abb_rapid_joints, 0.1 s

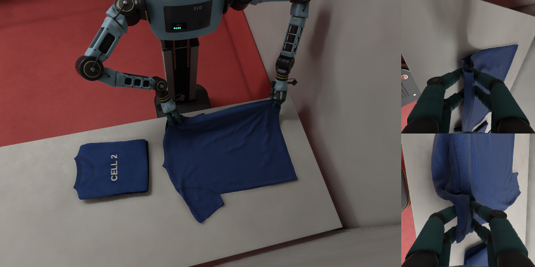R joints 71 48 -125 123 3 -52 115, 393 -117 101, 55 25 -80, 83 -5 55, 0, tips 18 -8 132, 19 7 133, -19 7 132, -19 -4 132. L joints 63 93 -114 108 -144 9 53, 393 424 102, 56 -15 -82, 83 0 56, 0, tips 19 5 132, 19 -10 132, -19 0 129, -19 14 130. Torso joints 841. Base. Camera 966 -187 1362, -36 13 -93, 22 97 5
T_ROB_R: MoveAbsJ [71.0,48.2,-125.1,122.8,3.0,-52.4,115.2], vmax, fine, tool0;
T_ROB_R: g_MoveTo 0.0;
T_ROB_R: Set_thumb [17.9,-8.3,132.0];
T_ROB_R: Set_index [18.6,7.2,132.6];
T_ROB_R: Set_middle [-18.6,7.4,132.2];
T_ROB_R: Set_ring [-18.6,-4.5,131.7];
T_ROB_L: MoveAbsJ [63.3,92.8,-113.6,108.4,-143.6,9.4,53.5], vmax, fine, tool0;
T_ROB_L: g_MoveTo 0.0;
T_ROB_L: Set_thumb [19.0,4.7,131.8];
T_ROB_L: Set_index [18.6,-9.7,132.4];
T_ROB_L: Set_middle [-18.6,0.5,128.7];
T_ROB_L: Set_ring [-18.6,13.7,129.7];
Set_torso [840.7];
Set_base [0.0,0.0,0.0];

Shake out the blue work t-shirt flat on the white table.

T_ROB_R: MoveAbsJ [71.0,48.2,-125.2,122.8,3.0,-52.5,115.2], vmax, fine, tool0;
T_ROB_R: Set_thumb [18.6,19.4,114.2];
T_ROB_R: Set_index [18.6,-32.3,102.8];
T_ROB_R: Set_middle [-18.6,-30.4,103.3];
T_ROB_R: Set_ring [-18.6,31.8,102.7];
T_ROB_L: MoveAbsJ [63.3,92.8,-113.9,108.5,-144.3,9.3,54.1], vmax, fine, tool0;
T_ROB_L: Set_thumb [18.5,-22.3,114.8];
T_ROB_L: Set_index [18.6,29.7,103.6];
T_ROB_L: Set_middle [-18.6,28.9,105.5];
T_ROB_L: Set_ring [-18.6,-17.6,110.7];
Set_base [-0.1,0.0,0.0];
